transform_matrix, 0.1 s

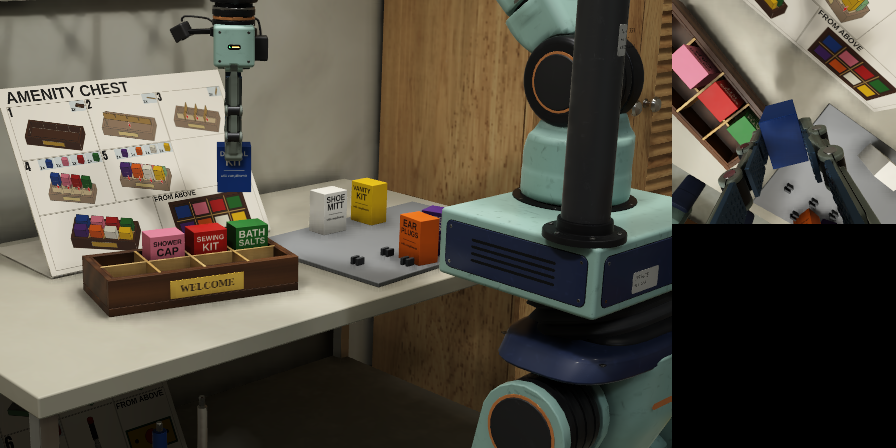R 598 86 1052, 1 0 -100, 80 -59 1, 36. Base. Camera -745 1118 1389, 71 -66 -26, -68 -74 2
matrix: 0.595 0.804 0.009 0.598 0.804 -0.595 0.002 0.086 0.007 0.006 -1.000 1.052; gripper: 0.036
base: 0.000 0.000 0.000

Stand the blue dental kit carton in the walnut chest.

matrix: 0.515 0.857 0.011 0.595 0.857 -0.515 0.011 0.140 0.015 0.004 -1.000 1.054; gripper: 0.032
